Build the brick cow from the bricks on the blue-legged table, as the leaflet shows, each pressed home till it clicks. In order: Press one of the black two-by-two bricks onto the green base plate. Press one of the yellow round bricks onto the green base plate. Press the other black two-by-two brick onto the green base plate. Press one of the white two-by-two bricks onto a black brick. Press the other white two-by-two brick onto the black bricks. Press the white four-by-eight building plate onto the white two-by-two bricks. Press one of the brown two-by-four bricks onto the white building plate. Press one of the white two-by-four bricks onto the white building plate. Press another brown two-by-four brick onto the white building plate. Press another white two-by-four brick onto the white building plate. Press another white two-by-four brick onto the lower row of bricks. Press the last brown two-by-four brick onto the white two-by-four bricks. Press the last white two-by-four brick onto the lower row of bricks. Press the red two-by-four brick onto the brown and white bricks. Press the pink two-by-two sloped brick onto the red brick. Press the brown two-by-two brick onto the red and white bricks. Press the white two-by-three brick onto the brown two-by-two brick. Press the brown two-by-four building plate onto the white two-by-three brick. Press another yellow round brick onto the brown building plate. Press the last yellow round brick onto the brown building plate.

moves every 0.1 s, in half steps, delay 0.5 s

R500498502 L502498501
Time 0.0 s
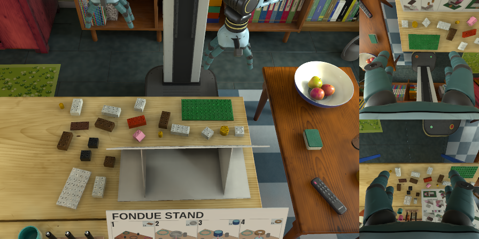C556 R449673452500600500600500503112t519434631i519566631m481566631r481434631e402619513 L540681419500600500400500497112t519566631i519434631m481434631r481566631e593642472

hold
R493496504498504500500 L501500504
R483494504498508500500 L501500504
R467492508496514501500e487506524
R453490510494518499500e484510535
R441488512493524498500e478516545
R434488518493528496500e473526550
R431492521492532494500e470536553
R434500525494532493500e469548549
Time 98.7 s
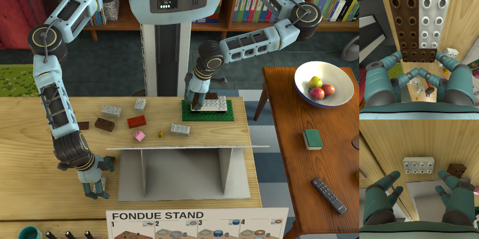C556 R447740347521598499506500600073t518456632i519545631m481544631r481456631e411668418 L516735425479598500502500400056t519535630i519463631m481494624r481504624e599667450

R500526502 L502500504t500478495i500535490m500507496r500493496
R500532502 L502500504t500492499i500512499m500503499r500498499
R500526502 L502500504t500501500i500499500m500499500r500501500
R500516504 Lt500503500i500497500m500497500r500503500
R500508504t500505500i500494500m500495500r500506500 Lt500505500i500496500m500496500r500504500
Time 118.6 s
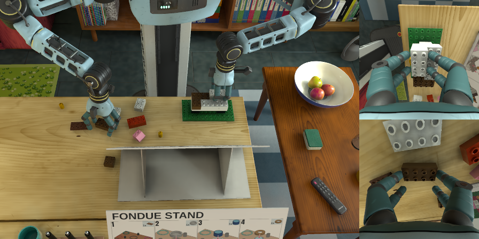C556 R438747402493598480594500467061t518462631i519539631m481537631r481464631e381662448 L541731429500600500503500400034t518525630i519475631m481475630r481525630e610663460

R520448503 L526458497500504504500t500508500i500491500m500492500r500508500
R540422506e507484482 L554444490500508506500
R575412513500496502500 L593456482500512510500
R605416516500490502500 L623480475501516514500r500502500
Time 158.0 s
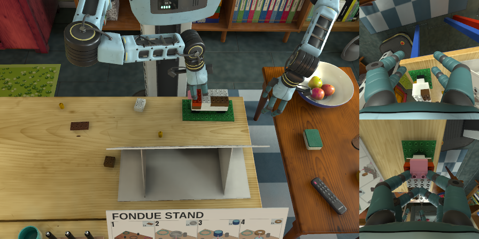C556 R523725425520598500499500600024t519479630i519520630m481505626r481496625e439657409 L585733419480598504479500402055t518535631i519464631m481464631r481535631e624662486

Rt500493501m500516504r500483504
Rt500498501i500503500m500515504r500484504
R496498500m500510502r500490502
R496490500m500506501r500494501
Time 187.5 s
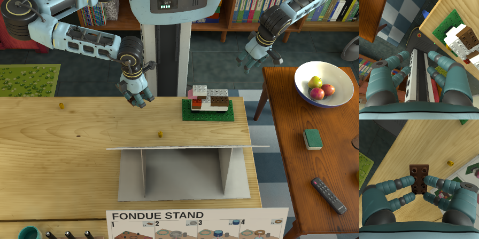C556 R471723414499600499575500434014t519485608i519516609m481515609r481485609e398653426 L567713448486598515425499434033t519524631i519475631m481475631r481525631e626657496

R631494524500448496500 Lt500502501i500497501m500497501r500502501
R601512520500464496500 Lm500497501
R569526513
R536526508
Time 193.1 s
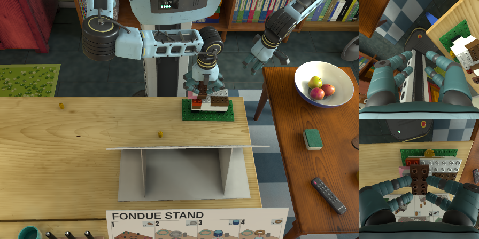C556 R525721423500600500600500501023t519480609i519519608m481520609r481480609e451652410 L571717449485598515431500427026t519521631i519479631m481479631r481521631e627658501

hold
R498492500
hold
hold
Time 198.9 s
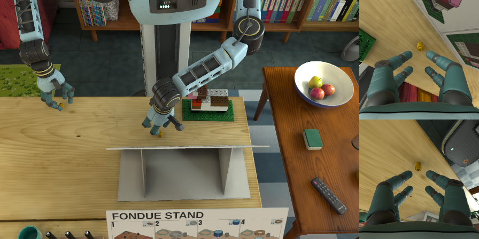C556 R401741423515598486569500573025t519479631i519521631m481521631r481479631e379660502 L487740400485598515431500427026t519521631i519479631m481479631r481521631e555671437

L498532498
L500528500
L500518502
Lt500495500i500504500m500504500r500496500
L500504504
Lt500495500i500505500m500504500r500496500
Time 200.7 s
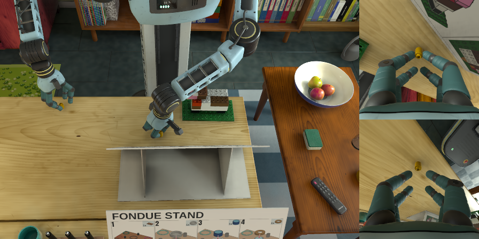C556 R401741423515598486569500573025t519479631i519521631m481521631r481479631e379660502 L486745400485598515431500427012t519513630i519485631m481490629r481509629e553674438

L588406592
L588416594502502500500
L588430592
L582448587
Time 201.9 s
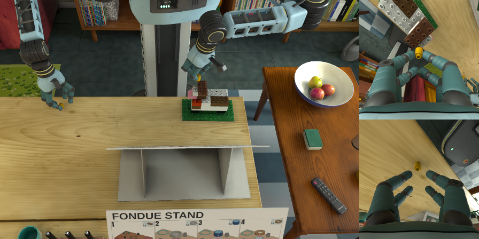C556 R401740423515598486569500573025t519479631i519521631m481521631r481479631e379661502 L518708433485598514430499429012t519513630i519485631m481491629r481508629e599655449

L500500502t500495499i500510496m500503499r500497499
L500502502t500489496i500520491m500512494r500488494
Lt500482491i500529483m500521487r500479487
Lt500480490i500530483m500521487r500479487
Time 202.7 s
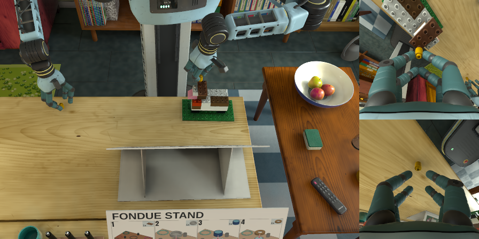C556 R401741423515598486569500573025t519479631i519521631m481521631r481479631e379661502 L519710434485598515429500429010t519513631i519486631m481494628r481506628e600656450

L502504502498500502500
L502506502
L502506502
L502506502
L502506502
hold
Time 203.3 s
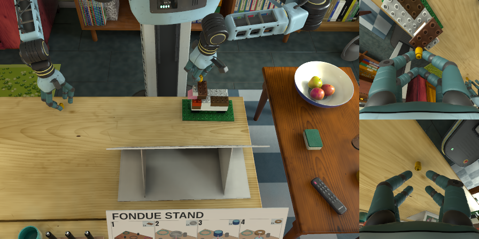C556 R401741423515598486569500573025t519479631i519521631m481521631r481479631e379661502 L519711434485598515429500429009t519512630i519487630m481495627r481505627e600657450

L500504502
L500506502
L500506502
L502506502
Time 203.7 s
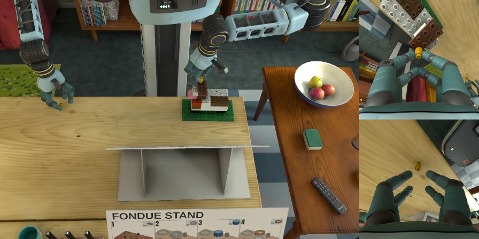C556 R401741423515598486569500573025t519479631i519521631m481521631r481479631e379661502 L519712434485598514429499429009t519512630i519487630m481495627r481505627e601657450

hold
hold
hold
L500504502
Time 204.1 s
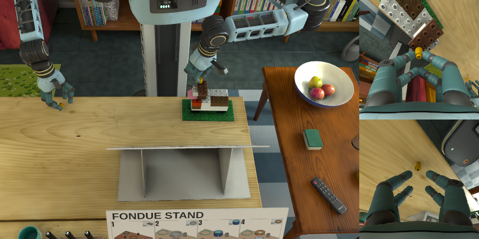C556 R401740423515598486569500573025t519479631i519521631m481521631r481479631e379660502 L519713434485598514429499429009t519512630i519487630m481495627r481505627e601658450

L500508502
hold
hold
hold
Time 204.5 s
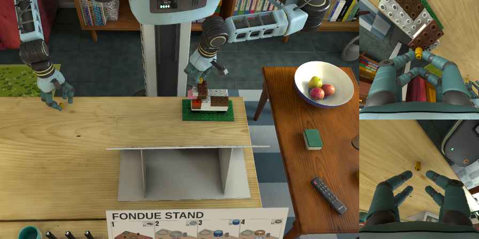C556 R401741423515598486569500573025t519479631i519521631m481521631r481479631e379661502 L519713434485598514429499429009t519512630i519487630m481495627r481505627e601658450

R502512500 L502504502t499485494i500524488m500515492r500485492
R500526498e498510490 L502500502t500490496i500517493m500510496r500491496
R500530498 Lt500496499i500506498m500503499r500497499
R500526500 Lt500501500i500499500m500499500r500501500
R502518502 Lt500503500i500497500m500497500r500503500
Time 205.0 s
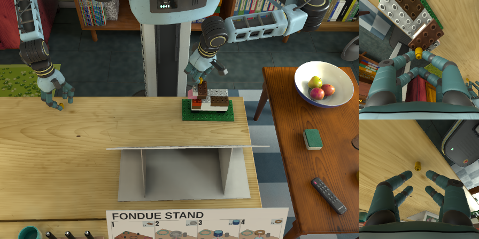C556 R401741423515598486569500573025t519479631i519521631m481521631r481479631e379660502 L519714434485598514429499429009t519512630i519487630m481495627r481505627e600658450

R502510502t500505500i500495500m500495500r500505500 Lt500505500i500496500m500496500r500504500
Lt500506500i500494500m500492501r500508501
Rt500506500i500495500m500495500r500506500 Li500496500m500491502r500509502
Rt500504500i500495500m500495500r500505500 Li500498500m500492502r500509502
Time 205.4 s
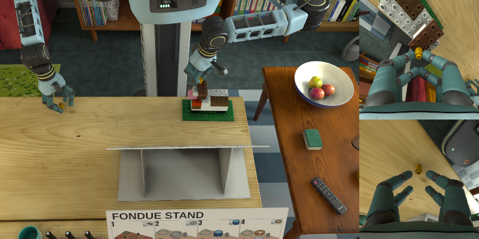C556 R400745423515598486569500573025t519479631i519521631m481521631r481479631e379662501 L519713434485598514429499429011t519513631i519486631m481494628r481506628e601658450

Rt500504498i500495498m500495498r500506498 Lm500494502r500506502
Rt500505498i500493497m500493497r500507497 Lr500504501
Ri500493498m500493498r500506498 L500498502m500497501
R502488502m500495499 L500490502
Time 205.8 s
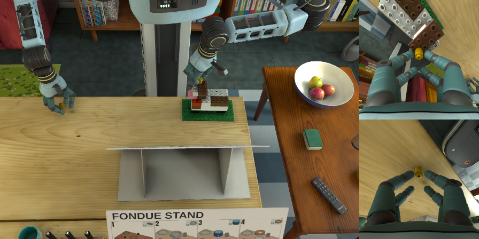C556 R401747423515598486569500573017t519484631i519517631m481517631r481482631e378662499 L519714434485598514429499429021t519519631i519481631m481488629r481512629e601658450

R506476500t500504499 L504480504502500500500t500506500i500494500m500492500r500508500
R532456491 L522462511t500508500i500492500m500491500r500509500
R563442479 L549452520
R601442466e486508445 L581468533m500496500
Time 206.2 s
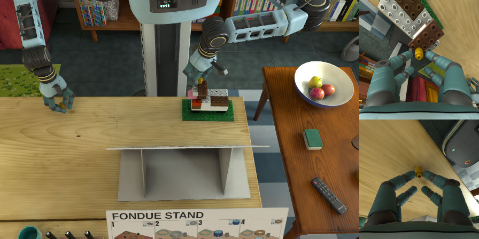C556 R401747423515598486569500573012t519487630i519515630m481511629r481489629e378662499 L519714434485598514429499429024t519520631i519480631m481481631r481519631e601658450

R624452457e480510413 L606496542e582498589
R640462452e481508381 L620524547
R646468454e488498358 L622542549
R649468464 L618558547
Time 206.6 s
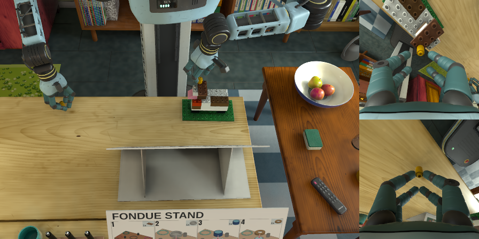C556 R403742422515598486569500572012t519487631i519515631m481508629r481492629e378661500 L521709435485598515429500429035t519526631i519475631m481474631r481525631e601656451

R651468474498502498500 L610572545
R652464486 L590582538
R652462497500502498500 L569588531
R652458505 L543580520
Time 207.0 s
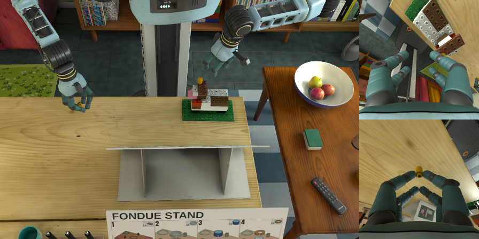C556 R424734414515598486569500572012t519487631i519515631m481508629r481492629e375662487 L539709441484598515430499429040t519528631i519472631m481472631r481528631e614656465

R651456512e588462350 L524566511
R651454516e606458359 L510542506
R649452516e627456372 L504524504
R649450518500502498500e635460390
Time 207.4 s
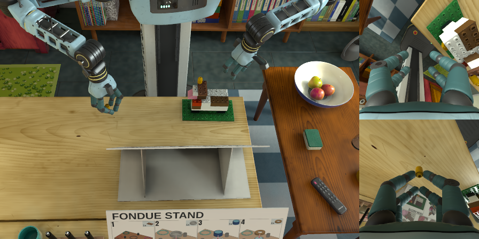C556 R450728409514598485570501572012t519487631i519515631m481508629r481492629e377660460 L556721448484598515429499429040t519528631i519472631m481472631r481528631e624660485

R649450520e642464408 L500504504
R651450520e649464428
R649450518
R641458518
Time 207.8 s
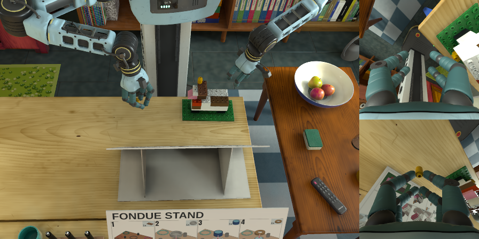C556 R476721411514598485570501572012t519487631i519515631m481508629r481492629e391654433 L560732450484598516429500429040t519528631i519472631m481472631r481528631e625663491

R627470517
R603488514
R576502509
R544510504
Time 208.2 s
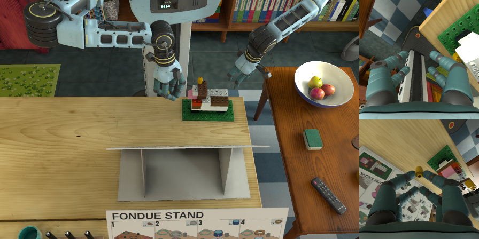C556 R501713413514598485571501571012t519487631i519515631m481508629r481492629e415647416 L561733450485598515429500429040t519528631i519472631m481472631r481528631e625663491

R520510501
Ri500493497
hold
hold
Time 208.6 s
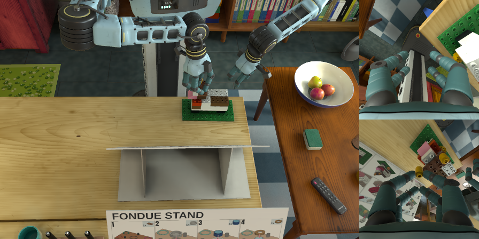C556 R522708416514598485571501571012t519487631i519515631m481508629r481492629e438644411 L561733450485598515429500429040t519528631i519472631m481472631r481528631e625664491

R498500502
hold
L496500500
L494500500
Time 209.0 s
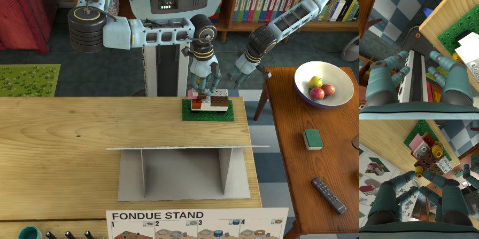C556 R526710416514598485571500571011t519487631i519514631m481508629r481492629e444645410 L561733450485598515429500429040t519528631i519472631m481472631r481528631e625664491

hold
hold
hold
R498502502t500506499i500490497m500497499r500503499
Rt500512495i500481491m500488494r500512494
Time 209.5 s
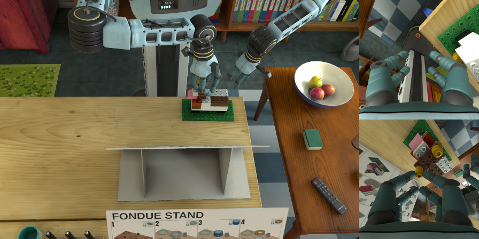C556 R526710416515598485570500571011t519487631i519514631m481508629r481492629e444645410 L561733450484598515429500429040t519528631i519472631m481472631r481528631e625664491

Rt500519491i500471484m500479487r500522487
R498502500t500520489i500470482m500479486r500522486
Rt500520490i500469482m500479486r500522486
Rm500479487
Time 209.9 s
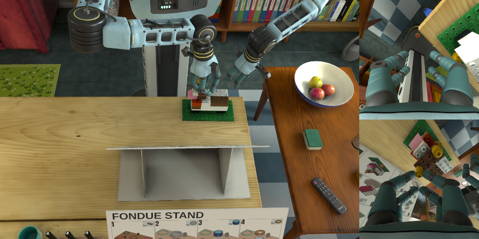C556 R526710416515598485570500571011t519487631i519514631m481508629r481492629e444645410 L560733450484598515429500429040t519528631i519472631m481472631r481528631e625664491

hold
hold
hold
R496498502
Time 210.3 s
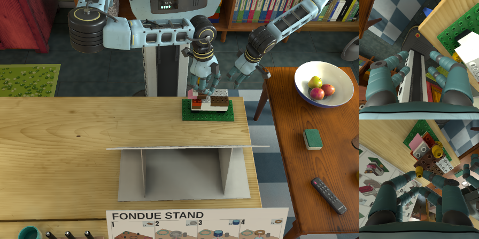C556 R526710416515598485570500571009t519488630i519513630m481505627r481495628e444645410 L560733450484598515429500429040t519528631i519472631m481472631r481528631e625664491

R494498502
hold
hold
R496500500
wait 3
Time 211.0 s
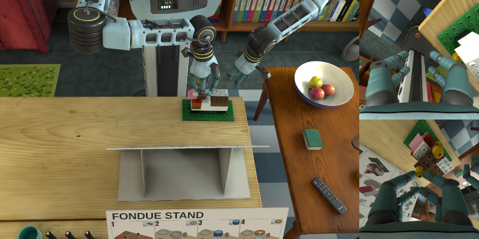C556 R526711416515598485570500571009t519488630i519513630m481505627r481495628e444646410 L560733450484598515429500429040t519528631i519472631m481472631r481528631e625664491

R496502500
R496504500
R496506500
R496506500
R496506500
R498506502
R498506502
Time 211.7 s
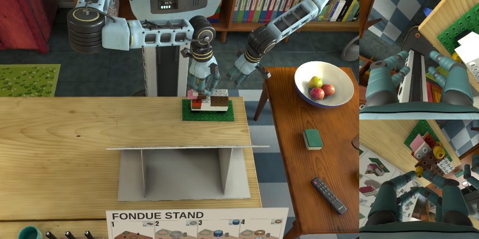C556 R526711416515598485570500571009t519488630i519513630m481505627r481495628e443646410 L560733450484598515429500429040t519528631i519472631m481472631r481528631e625664491

R498504502
R498506500
R498508500
hold
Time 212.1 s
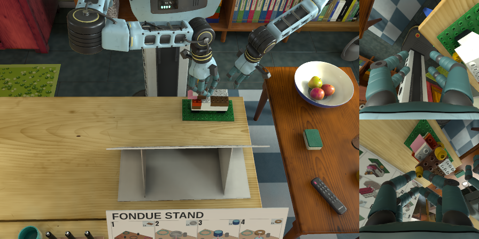C556 R525712416515598485570500571009t519488630i519513630m481505627r481495628e443646410 L560733450484598515429500429040t519528631i519472631m481472631r481528631e625664491

R498508502
hold
hold
R498502502
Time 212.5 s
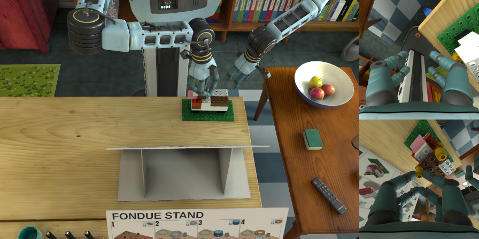C556 R525712416515598485570500571009t519488630i519513630m481505627r481495628e443647410 L560733450484598515429500429040t519528631i519472631m481472631r481528631e625664491

R498496502
R500490502
R500488502
hold
R498498502t500516493i500472485m500482490r500518490
R498504502t500510496i500480491m500491495r500510495
R498506502t500508497i500484493m500494497r500506497
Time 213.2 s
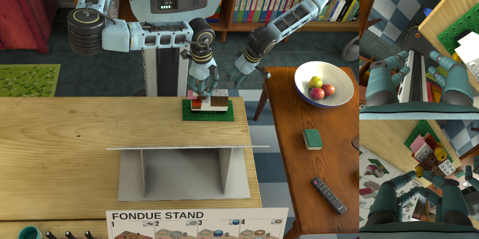C556 R525712416515598486570500571009t519488630i519513630m481505627r481495628e443647410 L560733450484598515429500429040t519528631i519472631m481472631r481528631e625664491

R498506502t500508497
R498506500t500509497e500496500
R498506500
R498504500
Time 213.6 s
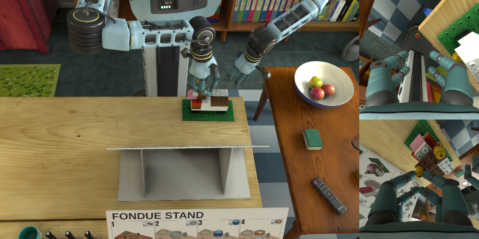C556 R526711416515598485570500571009t519488630i519513630m481505628r481495628e443646410 L560733450484598515429500429040t519528631i519472631m481472631r481528631e625664491

R498504502
Rt500512496i500481492m500490496r500510496
Rt500514495i500479490m500488494r500513494
Rt500516494i500476488m500485492r500516492
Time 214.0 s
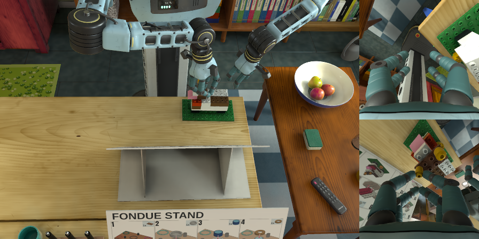C556 R526712416515598485570500571010t519487631i519513630m481506628r481494628e443646410 L560733450484598515429500429040t519528631i519472631m481472631r481528631e625664491

Rt500517491i500473485m500482489r500518489
Rt500519490i500470483m500480487r500521487
R498504502t500520490i500469482m500478486r500522486
R498506502
R498508502m500479487
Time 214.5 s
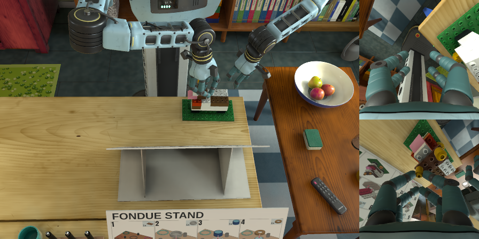C556 R526713416515598485570500571009t519488631i519513630m481506628r481494628e444646410 L560733450484598515429500429040t519528631i519472631m481472631r481528631e625664491

hold
hold
R498502502t500522488i500465477m500474482r500526482 L500488500t500506500i500494500m500493500r500506500
R498500500t500521489i500468480m500476484r500524483 L506474502t500510500i500490500m500490500r500510500
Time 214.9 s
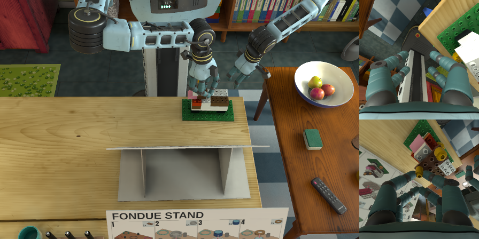C556 R526713416515598485570500571009t519488630i519513630m481505628r481495628e444646410 L560733450484598515429500429040t519528631i519472631m481472631r481528631e625664491

R498498500t500507497i500488495m500491495r500509495 L520440501
Rt500499500i500501500m500501500r500499500 L538410502
R496490502t500496500i500503500m500503500r500497500 L550390504
R496476504t500499500i500501500m500501500r500499500 L556388506
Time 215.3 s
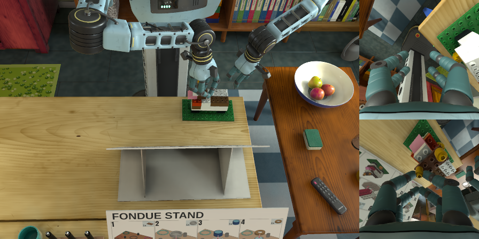C556 R526714416515598485570500571009t518488630i519513630m481505628r481495628e444646410 L560733450484598515429500429040t519528631i519472631m481472631r481528631e625664491

R486444509t500498500i500502500m500502500r500498500 L554412506
R471416517t500491500i500509500m500511501r500488501 L544442504
R443402532t500479500i500521500m500525502r500474502 L528474503
R420406547t500479500i500520500m500527502r500473502 L514494501
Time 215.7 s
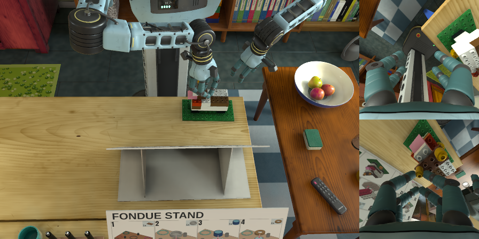C556 R526713416515598486570500571012t518487631i519515631m481506628r481493628e444646410 L565722450484598515430499429059t519538631i519463631m481463631r481537631e626661495

R406420556e417460524
R404438556i500507500m500512501r500489500
R420468547r500495500
R440494537 L498500502
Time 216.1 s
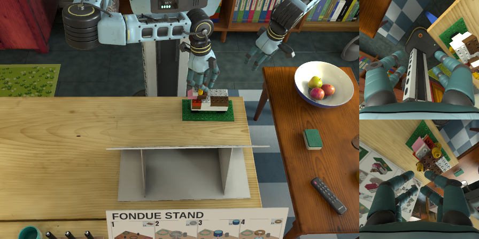C556 R523703417515598485570500571023t518481631i519520631m481512629r481487629e441643411 L574709450484598515430499429059t519538631i519462631m481462631r481538631e627657504

R463510524
R480512511
R492508504
hold
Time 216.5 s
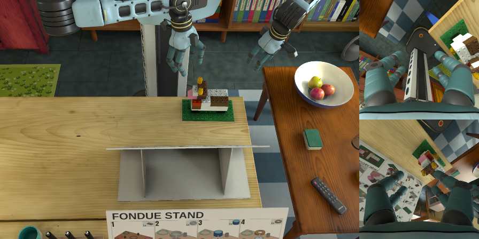C556 R508690426516598485570500571058t518463631i519537631m481536631r481464631e427636414 L575709450484598515429500429059t519538631i519462631m481462631r481538631e627657505

hold
hold
hold
hold
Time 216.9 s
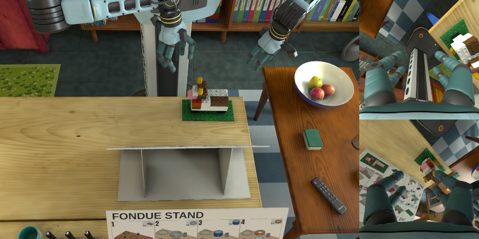C556 R502691430515598485570500571059t518463631i519538631m481537631r481463631e421637416 L575709450484598515429500429059t519538631i519462631m481462631r481538631e627657505

hold
hold
hold
hold
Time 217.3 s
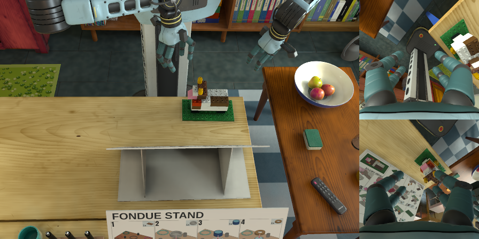C556 R502692430515598485570500571059t518463631i519538631m481537631r481463631e421637416 L575709451484598515429500429059t519538631i519462631m481462631r481538631e627657505

hold
hold
hold
hold
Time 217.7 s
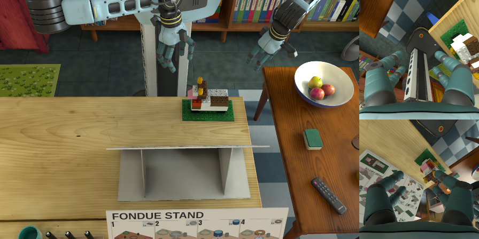C556 R502692430515598485570500571059t518463631i519538631m481537631r481463631e421637416 L575709450484598515429500429059t519538631i519462631m481462631r481538631e627657505

done
